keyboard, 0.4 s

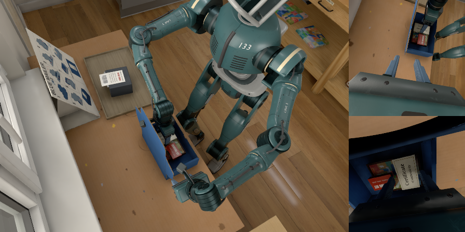R 20 1100 586, 1 100 0, -48 1 88, 67. L 82 935 324, -29 81 51, 87 1 49, 40. Base. Camera 1156, 5 85 53, 100 -6 0

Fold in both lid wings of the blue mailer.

R> a9 r65 w19 k1 q5 x27
